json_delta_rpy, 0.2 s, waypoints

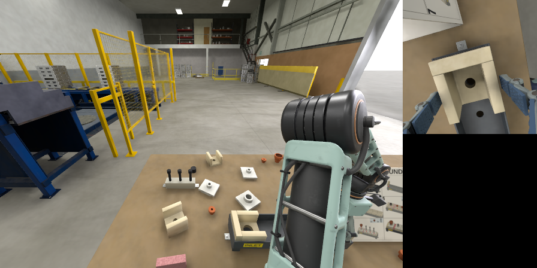R 314 -347 101, 0 -1 -100, -100 0 0, 108. Base. Camera 11 135 651, 89 0 -46, 0 -100 0

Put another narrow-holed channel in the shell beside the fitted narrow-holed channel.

{"arm": {"position": {"x": -0.1, "y": 0.6, "z": 5.9}}, "base": {"forward": 0.0, "left": -0.2, "turn_left": 0.0}}
